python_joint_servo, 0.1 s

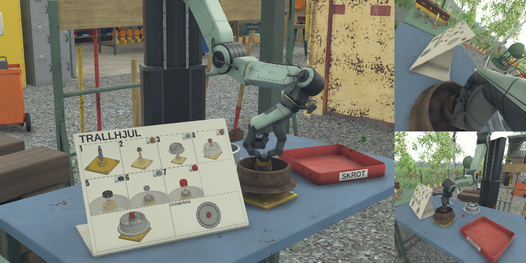R joints -24 29 62 -33 -113 121, 587 101 125, -1 -4 -100, -25 -97 4, 7, tips 22 37 129, 24 75 130, 8 52 90, -13 48 79. Torso joints 827. Base. Camera 2029 -529 614, -93 27 -25, 28 96 0
arm.servo_j([-0.423, 0.502, 1.077, -0.573, -1.981, 2.119])
arm.gripper.move(0.007)
arm.move_thumb(0.022, 0.037, 0.129)
arm.move_index(0.024, 0.075, 0.130)
arm.move_middle(0.008, 0.052, 0.090)
arm.move_ring(-0.013, 0.048, 0.079)
torso.move(0.827)
base.move(0.000, 0.000, 0.000)

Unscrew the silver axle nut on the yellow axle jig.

arm.servo_j([-0.425, 0.483, 1.113, -0.582, -1.971, 2.071])
arm.move_thumb(0.022, 0.034, 0.129)
arm.move_index(0.024, 0.071, 0.130)
arm.move_middle(0.008, 0.053, 0.089)
